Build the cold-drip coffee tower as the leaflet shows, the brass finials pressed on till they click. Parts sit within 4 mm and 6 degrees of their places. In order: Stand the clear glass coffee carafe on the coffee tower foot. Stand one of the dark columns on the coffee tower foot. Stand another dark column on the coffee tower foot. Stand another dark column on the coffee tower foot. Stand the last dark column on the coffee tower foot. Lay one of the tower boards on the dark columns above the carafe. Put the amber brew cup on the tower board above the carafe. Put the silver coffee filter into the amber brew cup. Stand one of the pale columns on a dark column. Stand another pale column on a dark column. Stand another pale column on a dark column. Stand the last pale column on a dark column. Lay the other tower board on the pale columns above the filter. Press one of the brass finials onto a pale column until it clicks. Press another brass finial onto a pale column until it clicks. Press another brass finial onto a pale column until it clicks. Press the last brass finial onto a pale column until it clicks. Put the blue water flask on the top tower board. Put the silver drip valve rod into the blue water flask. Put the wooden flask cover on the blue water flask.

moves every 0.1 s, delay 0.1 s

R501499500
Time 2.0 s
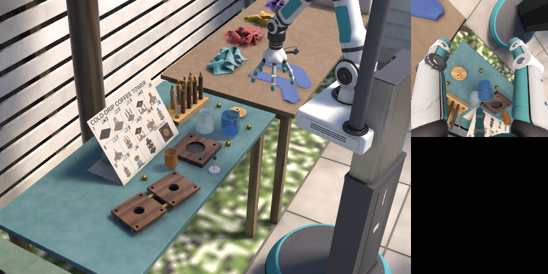C536 R575796767500600500435500424158t500410647i585472647m553573647r447573647l415472647e618659712

R501496500
R501489500e501491499
R501482499e500483500
R501479499e500479500
R502481500e499480501
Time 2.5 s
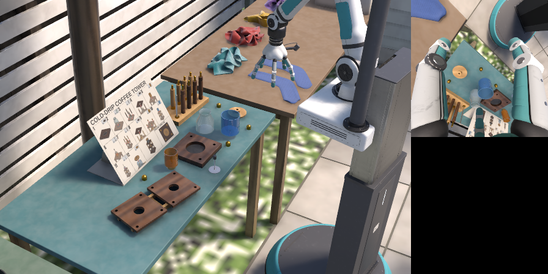C536 R574790767500600500435500424158t500410647i585472647m553573647r447573647l415472647e619655711

R502487500e499485502
R501495500
hold
hold
hold
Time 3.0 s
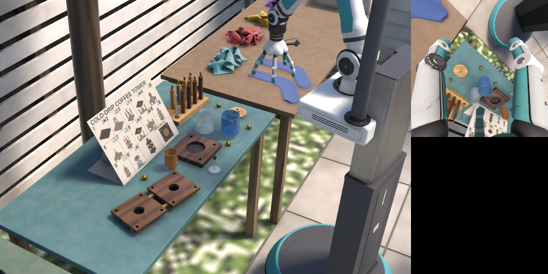C536 R574786767500600500435500424158t500410647i585472647m553573647r447573647l415472647e618650712

hold
R497493499t500503500i497501500m498498500r502498500l503501500
R491488498500501500500t500506500i494502500m496495500r504495500l506502500
R480492496500502500500t500509500i492503500m495493500r505493500l508503500
R470499495500503500500t500510500i491503500m495492500r505492500l509503500
R465505495500503500500t500509500i491503500m494492500r506492500l509503500
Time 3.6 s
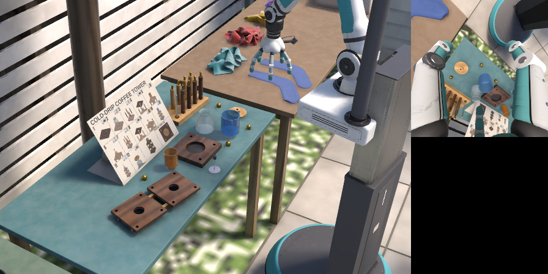C536 R570783766500600500433500425150t500417647i579474647m549567647r451567647l421474647e617649711

R465509495500502501500t500507500i490503500m494492500r506492500l510503500
R467512495500502501500t500505500i490503500m494491500r506491500l510503500
R468513495500503501500t500505500i490503500m494491500r506491500l510503500
R468513495500503501500t500506500i490503500m494491500r506491500l510503500
R468514495500503500500t500507500i490503500m493491500r507491500l510503500
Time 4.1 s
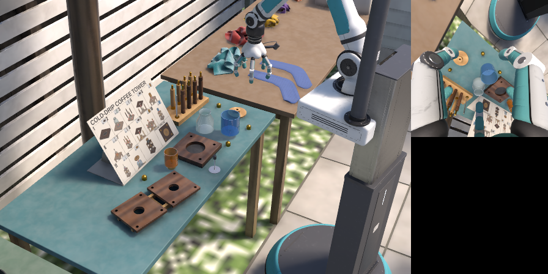C536 R550788764500600500430500429121t500429647i564479647m540554647r460554647l436479647e605655715

R468515495500503500500t500508500i489504500m493491500r507491500l511504500
R469516495500502501500t500508500i489504500m493491500r507491500l511504500
R470517495500502501500t500509500i495502500m497496500r503496500l505502500
R470517496500503501500t500509500i496501500m497496500r503496500l504501500
R470518496t500509500i496501500l504501500
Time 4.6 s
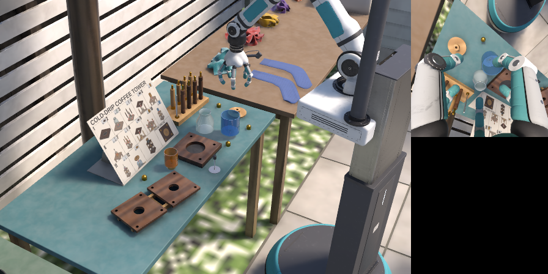C536 R531797761501600500426501433092t500441647i549484647m530542647r470542647l451484647e592664719

R470519496500502501500t500505500
R471519495500503501500t500505500
R472520495500503501500t500504499i494502499m496495499r504495499l506502499
R472521496500502501500t500502500i500500499m499499500r501499500l500500499
R473522497500502501500i501500500l499500500
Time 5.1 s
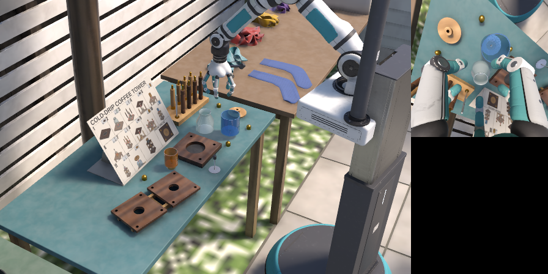C536 R514809759501600500423500437080t500451647i545485647m528539647r472539647l455485647e579677721

R475524496500502501500
R477525496500502501500m501501500r499501500
R483525497
R490524499501501501500
R496518500
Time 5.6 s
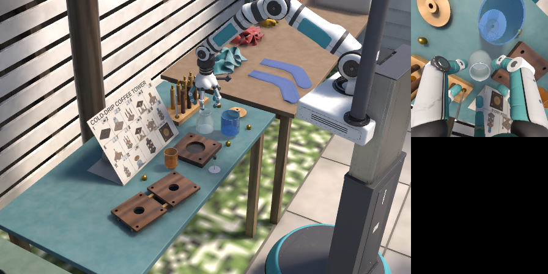C536 R500823757500600500421500439080t500452647i545485647m528539647r472539647l455485647e568693722

R500510500
R502504500
hold
hold
hold
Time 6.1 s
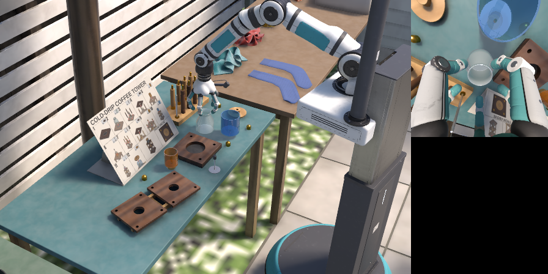C536 R499829757500600500420500440080t500452647i545485647m528539647r472539647l455485647e566697723

hold
hold
R502498500
R503498500
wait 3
R503503500
R505508500
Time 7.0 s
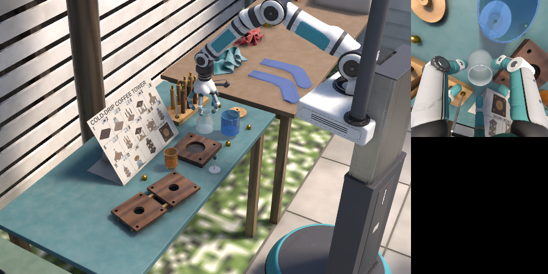C536 R499828757500600501420500440080t500452647i545485647m528539647r472539647l455485647e567697723

R505512500499500500500
R503513500
R501511500500500500500
R501507500
hold
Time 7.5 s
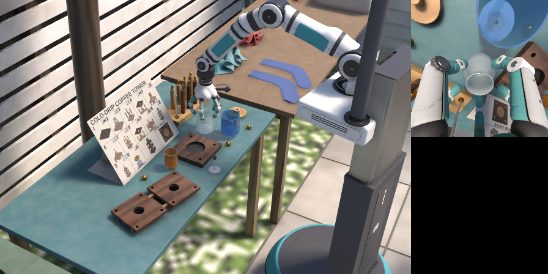C536 R500835757500600500420500440080t500452647i545485647m528539647r472539647l455485647e565701724

hold
hold
R500499500
Rt500503500i498501500m499498500r501498500l502501500
Rt500506500i495502500m497495500r503495500l505502500
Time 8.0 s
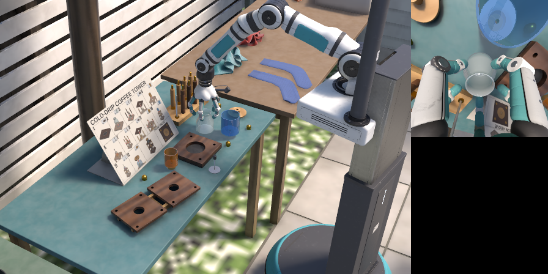C536 R500836757500600500420500440080t500452647i545485647m528539647r472539647l455485647e565701724

R501499500t500509500i492503500m495493500r505493500l508503500
Rt500510500i490503500m493491500r507491500l510503500
Rt500511500i489503500m493491500r507491500l511503500
Rt500511500i489503500m493491500r507491500l511503500
Rt500511500i489504500m493491500r507491500l511504500
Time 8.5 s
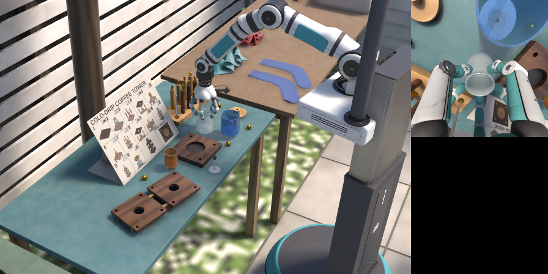C536 R500836757500600500420500440052t500466647i533489647m520528647r480528647l467489647e565702724

Rt500503498i496501498m498496498r502497498l503501498
Rt500509495i488503494m493489494r507490494l510503495
Rt500514493i481506490m488483490r511484490l517505491
Rt500516493i480506490m488482490r512483490l519506491
Ri480507490m488482489r513483490l519506490
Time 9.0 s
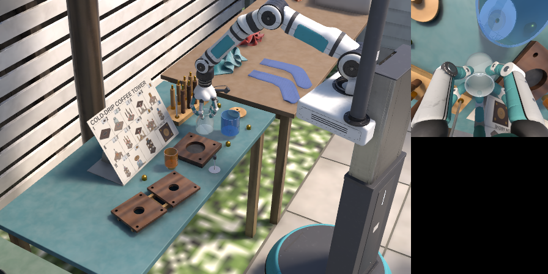C536 R500836757500600500420500440047t500469647i530490646m518526647r482525646l470490646e565702724

Rt500516493m488482490l519506491
Rr512484491
hold
R501497500
R501491500
R501484499
R501474495
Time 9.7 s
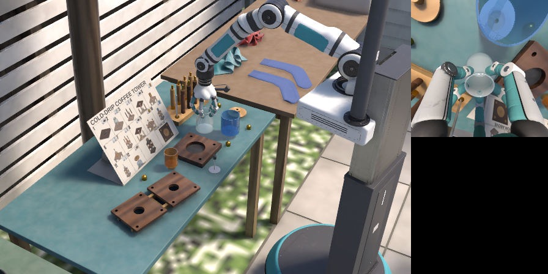C536 R500834757500600500420500440046t500469647i530490646m518526646r482525646l471490646e565701723

R499467489
R496468476
R493473464
R491480458i480506490m489481490
R490486456
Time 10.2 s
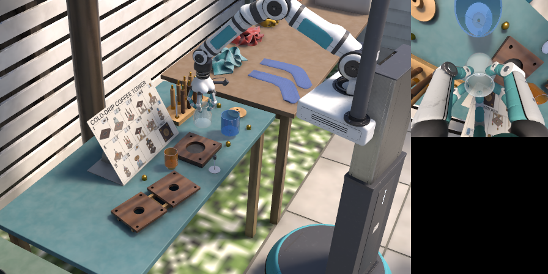C536 R497819744500600500420500440046t500469647i530490646m518526646r482525646l471490646e568689716

R491493455
R491498456
R492506460
R494512466
R496517477
